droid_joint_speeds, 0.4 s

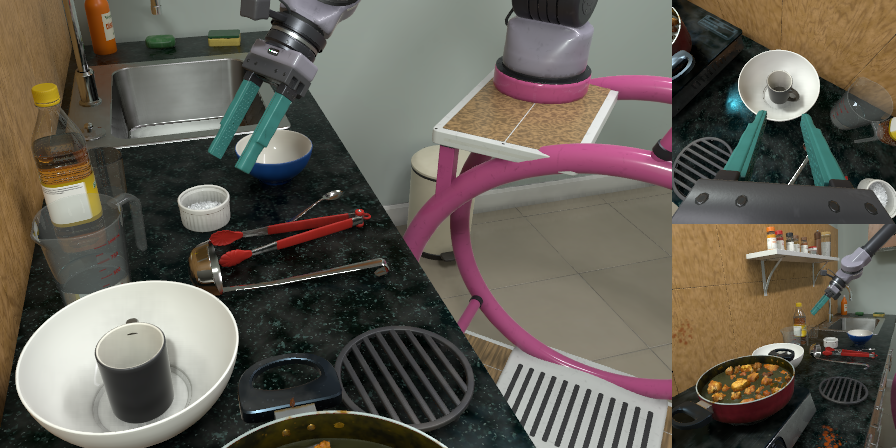R joints -82 33 -10 101 -125 -7 -47, 417 618 282, 18 66 -73, 96 -28 -2, 44. Camera -32 1160 640, 41 -73 -55, -87 -49 0

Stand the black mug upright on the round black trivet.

[0.11, 0.52, -0.02, -0.80, -0.29, -0.86, 0.19, 0.45]
